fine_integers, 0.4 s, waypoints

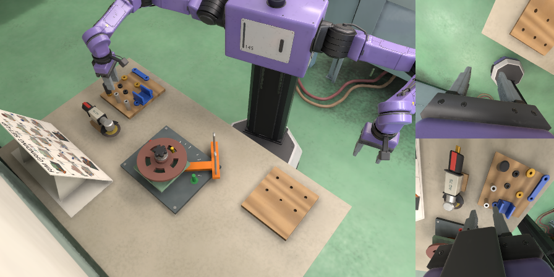R 446 -506 993, 1 1 -100, -97 -25 -1, 36. L 401 451 1022, 0 0 -100, 1 -100 0, 59. Base. Camera 1120 276 1965, -50 -28 -82, -43 90 -4
44562,-50612,99302,-24720,19131,-58,3622,40054,45060,102158,31396,157,-30,5920,0,0,0

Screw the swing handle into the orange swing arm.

40370,-59887,93975,-24674,19406,66,3622,40067,45072,102154,31406,156,-29,5920,1,0,4
